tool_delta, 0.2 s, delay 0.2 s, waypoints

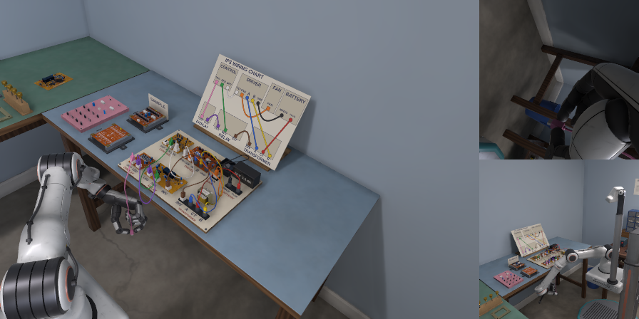R -312 1194 830, 32 52 -79, 88 15 45, 2, tips 25 50 155, 25 84 157, 9 61 105, -14 57 94, -30 56 85. Base. Camera 1719, 7 66 74, 99 -11 0

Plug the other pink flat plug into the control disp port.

R500501500501499500499t500506496i501492497m500500497r500500497l501500497 B500500500
